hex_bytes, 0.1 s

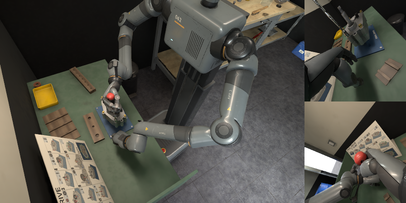R -72 674 420, 62 5 -79, -77 26 -58, 0, tips 16 64 113, 23 42 120, 6 46 121, -15 72 121. L -59 926 367, 0 100 0, 79 0 -62, 58, tips 16 -9 124, 27 -84 125, 6 -84 125, -13 -40 67. Base. Camera 1807, 8 82 57, 99 -10 0

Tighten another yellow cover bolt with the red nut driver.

80681680177A829801FFF80080080080080080080080080080080080080080080080080080064E800800800800800800800800800800800800800800800
